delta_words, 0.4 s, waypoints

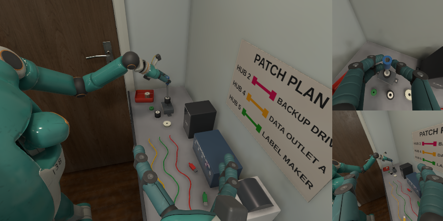R 31 245 183, -4 7 100, 97 25 2, 126, tips 0 -75 146, 12 74 147, -12 74 147. L 3 454 830, 63 63 46, 57 2 -82, 13, tips 0 15 145, 12 -15 147, -12 -15 147. Base. Camera 1411, 0 62 79, 100 0 0

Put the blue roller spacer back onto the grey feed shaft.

R right 0 L down 38 tipaway 0 close 13t500492497i500507498m500506498 B500500500
